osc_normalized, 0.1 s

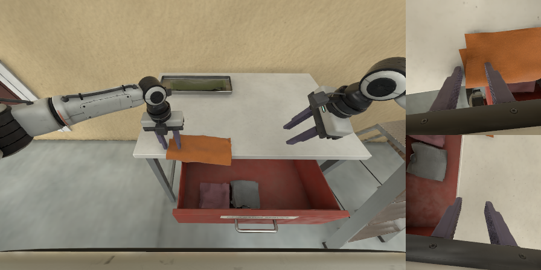R 468 -290 922, 26 17 -95, 97 -3 26, 44. L 494 123 816, 0 -5 -100, 0 -100 5, 45. Base. Head 0 52. Camera 145 0 1329, 62 0 -79, 0 -100 0

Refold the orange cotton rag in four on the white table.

[0.000, 0.000, 0.000, 0.000, 0.000, 0.000, 0.31, 0.001, -0.001, -0.016, 0.000, 0.000, 0.000, 0.30, 0.000, 0.000, 0.000, 0.000, 0.000]
